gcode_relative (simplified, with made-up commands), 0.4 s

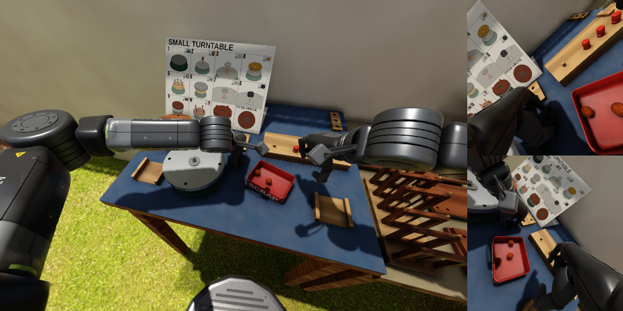R 441 -153 102, 1 0 -100, 96 30 1, 29, tips 16 17 107, 16 77 107, 6 44 74, -10 40 66, -22 39 60. L 524 38 15, 0 0 -100, -97 24 0, 15, tips 15 -25 124, 15 -65 125, 6 -44 72, -10 -40 64, -21 -39 58. Base. Head 6 40. Camera 157 8 464, 65 8 -76, 10 -100 -2

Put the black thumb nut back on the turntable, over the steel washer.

T1 G91 G1 X0.0 Y0.0 Z0.0 A0.0 B0.0 C0.0 S29.3
T2 G91 G1 X-0.3 Y-0.3 Z19.8 A0.0 B0.0 C0.0 S0.1
T2 M100 (thumb) 1.0 -2.1 -0.3
T2 M100 (middle) 0.1 -0.2 -4.0
T2 M100 (ring) 0.1 0.1 -4.1
T2 M100 (little) 0.0 -1.0 -2.2
